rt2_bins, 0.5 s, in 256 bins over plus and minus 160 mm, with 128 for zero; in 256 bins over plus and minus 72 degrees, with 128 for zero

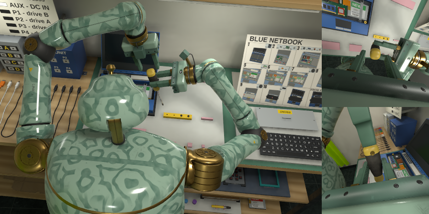R 448 -64 1072, 1 95 -32, 100 -1 1, 33. L 451 -45 1138, 1 -26 -97, 1 -97 26, 50. Base. Camera -246 -124 1842, 60 3 -80, 8 -100 3

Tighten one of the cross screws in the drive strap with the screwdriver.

0 128 128 128 128 128 128 255 129 124 114 126 129 127 139 128 128 128
